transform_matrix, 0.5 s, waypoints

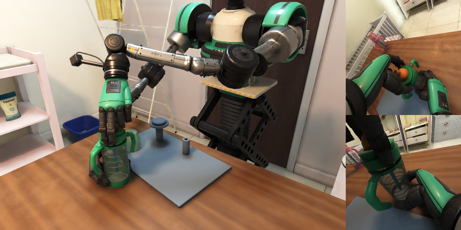R 658 64 22, 0 79 -62, 100 0 0, 59, tips 16 10 124, 24 84 125, 6 84 125, -10 43 56, -22 42 51. L 658 68 156, 1 -1 -100, -63 -78 1, 61, tips 15 -8 125, 24 -84 125, 6 -84 125, -10 -40 63, -21 -40 56. Base. Camera 920 578 461, -62 -66 -42, -73 69 -1
right matrix: -0.005 1.000 -0.002 0.658 0.616 0.005 0.787 0.064 0.787 0.003 -0.616 0.022; gripper: 0.059; thumb: 0.016 0.010 0.124; index: 0.024 0.084 0.125; middle: 0.006 0.084 0.125; ring: -0.010 0.043 0.056; little: -0.022 0.042 0.051
left matrix: 0.780 -0.625 0.009 0.658 -0.625 -0.780 -0.015 0.068 0.016 0.006 -1.000 0.156; gripper: 0.061; thumb: 0.015 -0.008 0.125; index: 0.024 -0.084 0.125; middle: 0.006 -0.084 0.125; ring: -0.010 -0.040 0.063; little: -0.021 -0.040 0.056
base: 0.000 0.000 0.000

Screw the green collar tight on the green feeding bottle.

right matrix: -0.004 1.000 -0.002 0.658 0.616 0.004 0.788 0.064 0.788 0.002 -0.616 0.022; gripper: 0.045; thumb: 0.019 0.047 0.115; index: 0.023 0.065 0.123; middle: 0.006 0.065 0.121; ring: -0.011 0.043 0.056; little: -0.021 0.041 0.052
left matrix: 0.037 -0.999 -0.002 0.656 -0.999 -0.037 -0.025 0.068 0.025 0.003 -1.000 0.156; gripper: 0.046; thumb: 0.016 -0.029 0.123; index: 0.023 -0.072 0.125; middle: 0.006 -0.073 0.123; ring: -0.010 -0.040 0.058; little: -0.021 -0.040 0.053
